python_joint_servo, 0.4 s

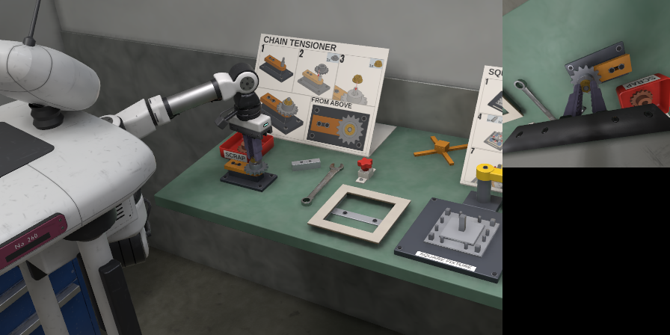R joints -60 98 81 91 83 99 148, 770 139 86, 1 0 -100, -2 100 0, 16. Torso joints 564. Base. Camera -322 -1034 1000, 58 63 -51, 68 -72 -12
arm.servo_j([-1.054, 1.707, 1.412, 1.580, 1.442, 1.719, 2.576])
arm.gripper.move(0.016)
torso.move(0.564)
base.move(0.000, 0.000, 0.000)

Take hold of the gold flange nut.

arm.servo_j([-1.052, 1.706, 1.412, 1.575, 1.436, 1.725, 2.577])
arm.gripper.move(0.031)
